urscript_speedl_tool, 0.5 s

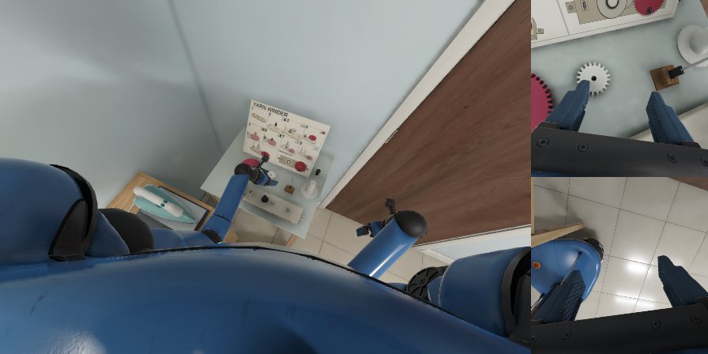R 423 734 139, 8 99 8, 100 -8 -2, 94. L 25 838 438, 53 80 29, 58 -9 -81, 74. Base. Head 9 62. Camera 905, 0 88 47, 100 0 0

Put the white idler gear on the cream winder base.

speedl(in_tool([0.000, 0.000, 0.000, 0.00, 0.00, 0.00]), a=5) # right
rq_move(0) # right
speedl(in_tool([0.022, -0.069, 0.040, 0.06, 0.03, 0.16]), a=5) # left
rq_move(54) # left
set_base([0.000, 0.000, 0.000])
set_head([0.00, 0.00])
